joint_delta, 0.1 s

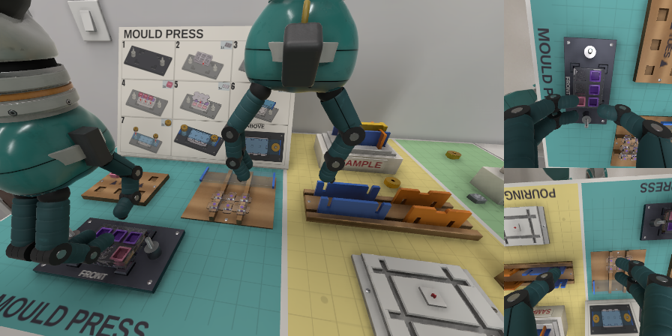R joints 84 50 -73 118 87 -87 15, 365 -92 118, 0 0 -100, 34 94 0, 79, tips 0 -49 145, 12 47 147, -12 47 147. L joints 64 47 -61 115 -108 95 57, 374 120 50, 1 1 -100, 94 -35 0, 23, tips 0 20 130, 12 -19 131, -12 -19 131. Torso joints 487. Base. Head -12 34. Camera 194 -18 242, 81 -17 -57, -20 -98 0

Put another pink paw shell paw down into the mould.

R500500500500500500500501t500500500i500500500m500500500 L529494511391520489408501t500500500i500499500m500500500 B500500500
